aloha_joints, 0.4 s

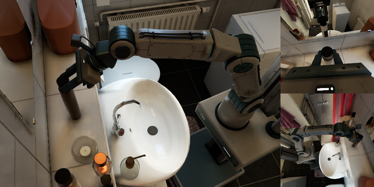R joints 1 23 -23 64 16 43 -9, 728 -187 1426, 75 -21 -62, -27 -96 0, 35. Torso joints 616. Camera 741 287 2040, -27 -47 -84, -90 44 4
[0.024, 0.407, -0.397, 1.121, 0.280, 0.755, -0.159, 0.32, 0.616]

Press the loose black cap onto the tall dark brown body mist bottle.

[0.020, 0.405, -0.398, 1.124, 0.271, 0.769, -0.153, 0.27, 0.614]
